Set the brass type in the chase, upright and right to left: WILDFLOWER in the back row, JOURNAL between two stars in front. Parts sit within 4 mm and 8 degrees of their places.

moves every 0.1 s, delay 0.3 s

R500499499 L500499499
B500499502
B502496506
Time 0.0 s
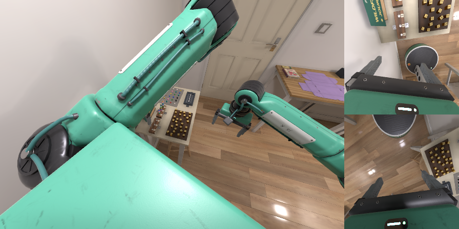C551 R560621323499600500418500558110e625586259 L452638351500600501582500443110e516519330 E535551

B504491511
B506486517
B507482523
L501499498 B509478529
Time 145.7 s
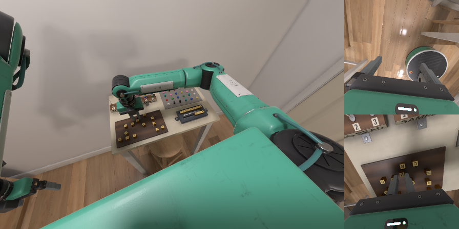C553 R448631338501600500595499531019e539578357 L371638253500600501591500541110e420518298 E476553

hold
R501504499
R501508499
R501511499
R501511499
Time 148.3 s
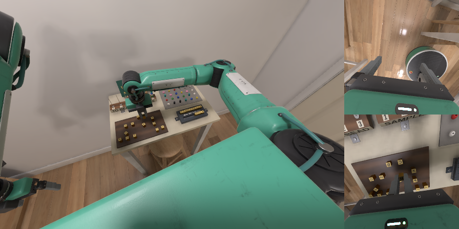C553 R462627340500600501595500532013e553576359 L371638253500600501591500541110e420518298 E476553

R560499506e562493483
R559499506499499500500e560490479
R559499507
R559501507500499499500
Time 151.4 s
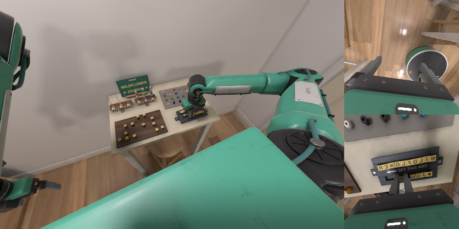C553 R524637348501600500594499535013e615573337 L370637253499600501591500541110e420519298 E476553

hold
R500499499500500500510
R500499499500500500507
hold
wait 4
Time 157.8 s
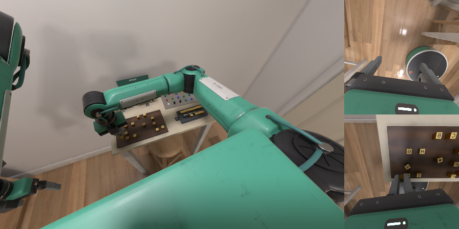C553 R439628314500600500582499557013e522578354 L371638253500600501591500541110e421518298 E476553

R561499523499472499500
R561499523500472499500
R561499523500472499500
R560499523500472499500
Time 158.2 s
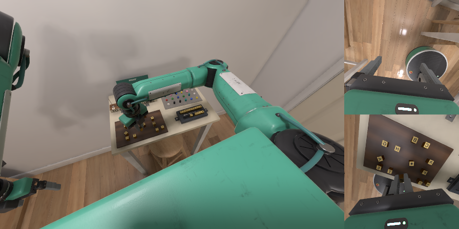C553 R460627322499600500558500581013e542576358 L370637253500600501591500541110e420518298 E476553

R559499522500472499500
R560499523500472499500
R560500523500472499500e567488477
R559501522499472500500e563487472
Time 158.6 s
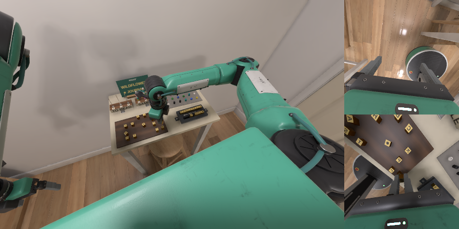C553 R488627334500600500517500599013e578572356 L370637253500600501591500541110e420518298 E476553

R553501520499474500500
R542502516500479499500
R528503511501486499500
R511506504
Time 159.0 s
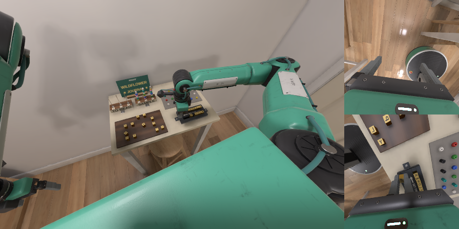C553 R509627342500600500482500598013e599568348 L370637253499600501591500541110e420518298 E476553

R502506500500498500500
hold
hold
hold
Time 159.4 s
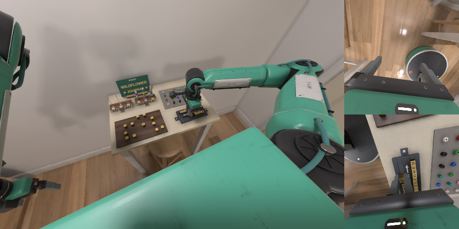C553 R519629346500600500466500594013e611567340 L370637253499600501591500541110e420518298 E476553

hold
hold
R498499499
hold
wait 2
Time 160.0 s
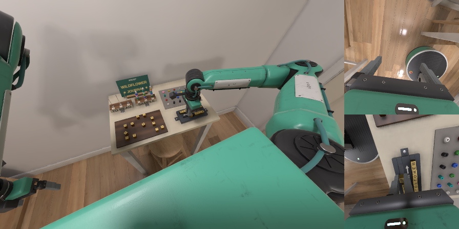C553 R519630346500600500466500594013e611567340 L370637253499600501591500541110e420518298 E476553

R499505498
R499511498
R499513499
R499511499
R501509499
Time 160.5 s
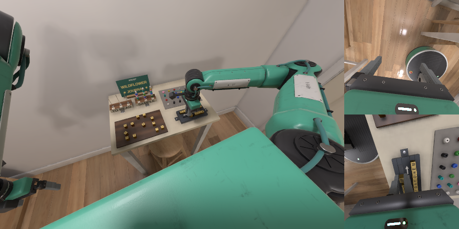C553 R519630346500600500466500594013e611567341 L370637253499600501591500541110e420518298 E476553

R504507500
R505504501
R505501501
R505499501
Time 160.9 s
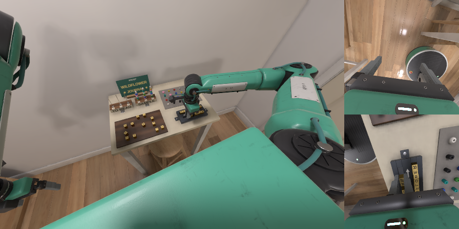C553 R519636346500600500466500594013e611569341 L370637253499600501591500541110e420518298 E476553

R506498501
R506499501
R506500501
hold
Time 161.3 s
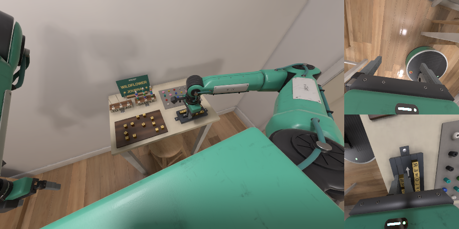C553 R521637347500600500466500594013e613569339 L370637253499600501591500541110e420518298 E476553

hold
hold
R500500499500500500510
R500500499500500500507
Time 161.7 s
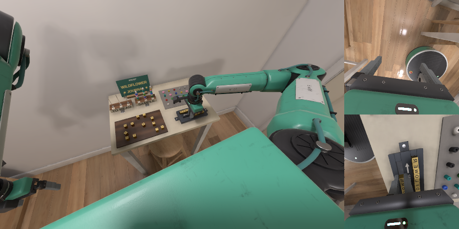C553 R523637348500600500466500594013e615569338 L370637253499600501591500541110e420518298 E476553

hold
hold
R500493499
R500483499
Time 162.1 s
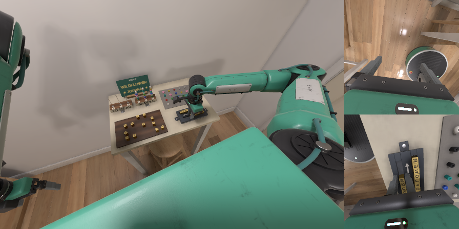C553 R523637348500600500466500594020e615569338 L370637253499600501591500541110e420518298 E476553

R493478497500503500500
R480482493500507500500
R464487488500511499500e466501525
R450488484501515499500e450501533
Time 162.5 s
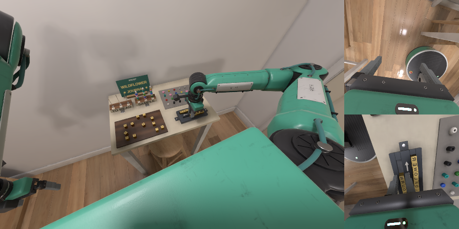C553 R523633348500600500466500594020e615568337 L370637253499600501591500541110e420518298 E476553

R442490481501517500500e441502534
R441494479500518500500
R441497480500518501500
R440499480500519501500
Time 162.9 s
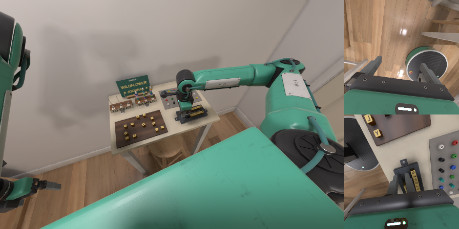C553 R507628343501600501483500599020e602568346 L370637253499600501591500541110e420518298 E476553

R440500480500519500500
R441500480500518500500
R441500480501518501500
R442499480501518501500
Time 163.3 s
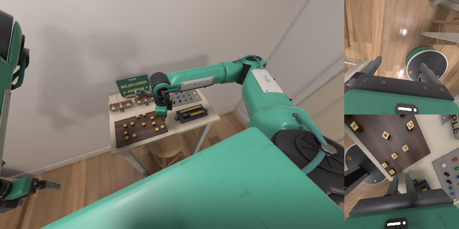C553 R482626335500600500510500600020e576571357 L370637253499600501591500541110e420518298 E476553

R441500480501518501500
R441502481500518501500
R448503483500517501500e446503489
R458503486501514501500
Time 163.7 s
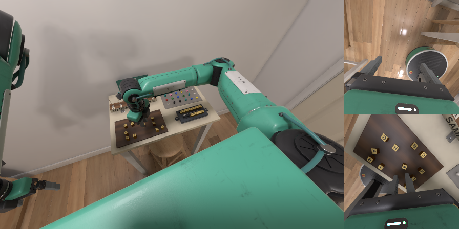C553 R458627326501600500535500594020e548574359 L370637253499600501591500541110e420518298 E476553

R473504491501509501500
R489508495
R499508499
hold
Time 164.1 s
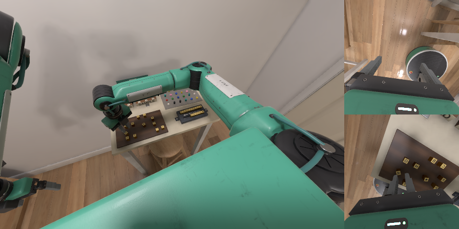C553 R438629320501600501555499584020e525576355 L371638253500600501591500541110e421518298 E476553

hold
hold
hold
hold
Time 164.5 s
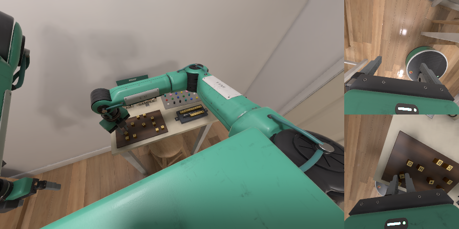C553 R436631319500600500556500583020e522578354 L371638253500600501591500541110e420518298 E476553

R502499500
hold
R502499500
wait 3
R500504499
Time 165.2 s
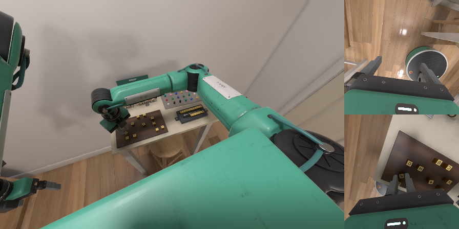C553 R436631320500600500556500583020e523578354 L371638253500600501591500541110e420518298 E476553

R500508499
R500511499
R500511499
R501509499
R501506499
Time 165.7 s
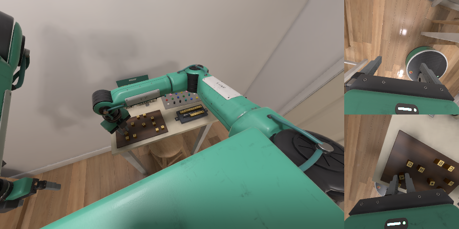C553 R436634320500600501556500583020e522579354 L371638253500600501591500541110e420518298 E476553

hold
hold
hold
R501499500500500500480
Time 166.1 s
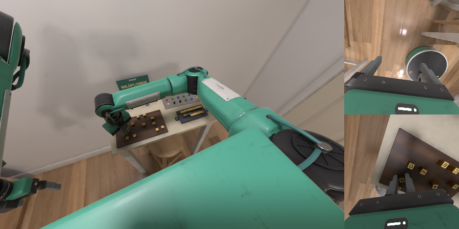C553 R436637319500600500556500583020e522581353 L371638253500600501591500541110e420518298 E476553

hold
hold
hold
R501496499
R501490499
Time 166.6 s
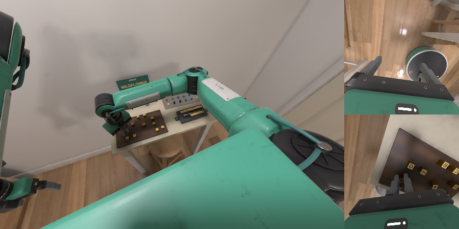C553 R436637319500600500556500583013e523581353 L371638253500600501591500541110e420518298 E476553

R500483500
R500477500
R507479501500498500500
R520486505500494500500
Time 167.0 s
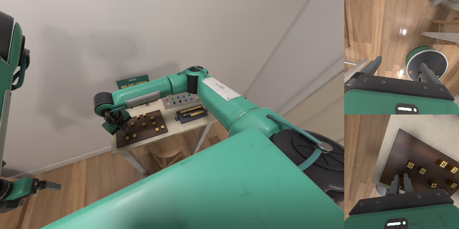C553 R436635319500600500556500583013e522580353 L371638253500600501591500541110e420518298 E476553

R535492510500490500500
R548494514500485500500
R555495516499482499500
R558497517499481499500
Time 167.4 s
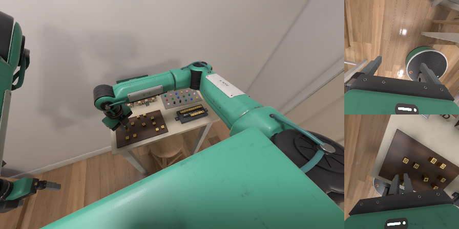C553 R441628321500600501551500586013e526576355 L371638253500600501591500541110e421518298 E476553

R557498518500482499500
R557499517500482499500
R556499517500482499500
R557499517500482500500
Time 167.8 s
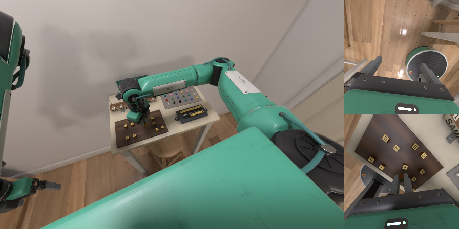C553 R463627328500600500528500596013e547574359 L371638253500600501591500541110e420518298 E476553

R556499517500482500500
R556499517500481499500
R556500517500481499500
R556501517499482499500e560491473
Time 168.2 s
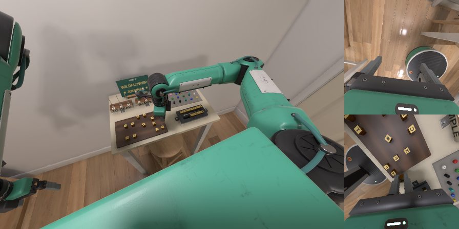C553 R487627336500600501503499600013e574572357 L370637253500600501591500541110e420518298 E476553

R551502515499484499500e552490473
R540502511500486500500
R526503507500491500500
R512505504500496499500
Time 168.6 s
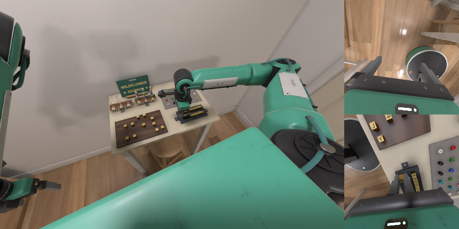C553 R510627344500600500476500597013e600569347 L370638253499600501591500541110e420519298 E476553

R502506500
R499503499
hold
hold
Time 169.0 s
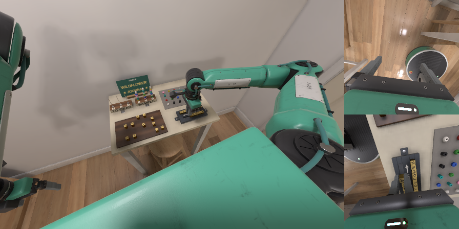C553 R519630347501600500466500594013e611567340 L370638253499600501591500541110e420519298 E476553

hold
hold
R499499499
R498499498
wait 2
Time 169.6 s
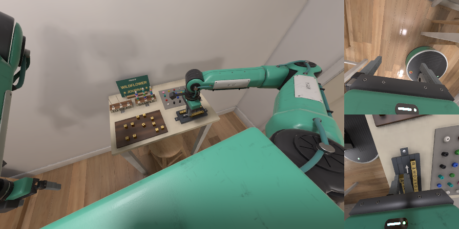C553 R519630347501600500466500594013e611567340 L370638253499600501591500541110e420519298 E476553

hold
R499505499
R499512499
R499513499
R500511499
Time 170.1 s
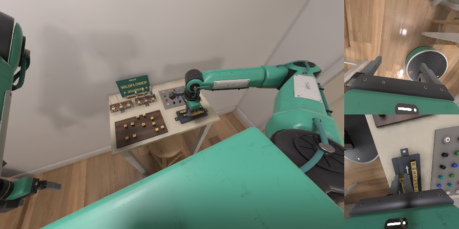C553 R519630346501600500466500594013e611567341 L370638253499600501591500541110e420519298 E476553

R501509499501499501500
R502508499
R503504500500500500500
R503501500
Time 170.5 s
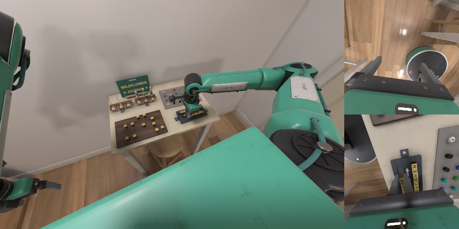C553 R519636347501600500466500594013e611570340 L370638253499600501591500541110e420519298 E476553

hold
hold
hold
R500500499500500500510
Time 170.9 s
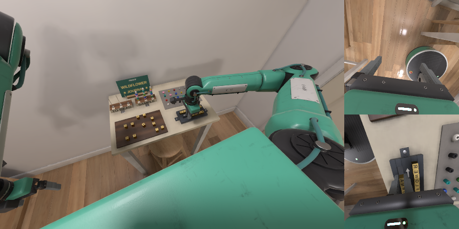C553 R520638347500600500465500594013e611570340 L370638253499600501591500541110e420519298 E476553

R500500499500500500507
hold
hold
R499493499
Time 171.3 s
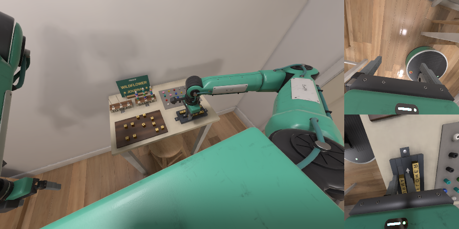C553 R520638347500600500465500594022e612570340 L370638253499600501591500541110e420519298 E476553

R499483499
R494477496500494500500
R484478490500483500500
R469483483500469500500e470497521
